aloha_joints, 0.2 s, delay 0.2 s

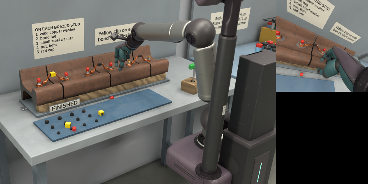R joints -68 17 -68 97 15 35 15, 577 88 950, 11 12 -99, 97 -25 8, 15, tips 15 26 124, 15 68 126, 7 44 74, -10 40 66, -21 39 60. Torso joints 472. Base. Camera -711 1003 1539, 71 -57 -41, -61 -79 4
[-1.187, 0.297, -1.194, 1.694, 0.259, 0.604, 0.255, 0.16, 0.015, 0.026, 0.124, 0.015, 0.068, 0.126, 0.007, 0.044, 0.074, -0.010, 0.040, 0.066, -0.021, 0.039, 0.060, 0.472, 0.000, 0.000, 0.000]

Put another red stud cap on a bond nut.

[-1.538, 0.472, -1.522, 1.753, 0.188, 0.660, 0.750, 0.15, 0.015, 0.026, 0.124, 0.015, 0.068, 0.126, 0.007, 0.044, 0.074, -0.010, 0.040, 0.066, -0.021, 0.039, 0.060, 0.472, 0.000, 0.000, 0.000]
